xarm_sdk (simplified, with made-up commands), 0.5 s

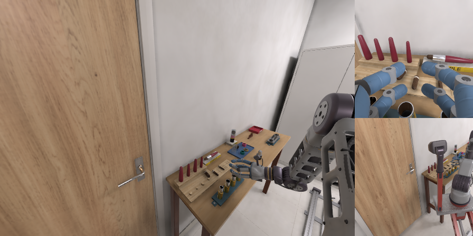R 831 -124 119, 59 75 -28, 78 -63 -3, 22, tips 18 -19 146, 18 19 146, -18 19 146, -18 -18 146. Base. Camera 279 191 617, 94 1 -34, 1 -100 0
arm.set_servo_cartesian([830.7, -124.4, 119.3, -174.3, -73.6, 45.8])
arm.set_gripper_position(150)
arm.move_thumb(18.4, -19.3, 146.5)
arm.move_index(18.4, 18.9, 146.3)
arm.move_middle(-18.4, 18.8, 146.4)
arm.move_ring(-18.4, -18.2, 146.3)
base.move(0.0, 0.0, 0.0)

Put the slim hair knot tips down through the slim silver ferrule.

arm.set_servo_cartesian([869.7, -112.0, 96.5, -176.2, -52.2, 45.3])
arm.set_gripper_position(103)
arm.move_thumb(18.4, -15.5, 145.8)
arm.move_index(18.4, 14.4, 145.4)
arm.move_middle(-18.4, 14.4, 145.4)
arm.move_ring(-18.4, -13.8, 145.4)
base.move(0.1, -0.1, 0.0)
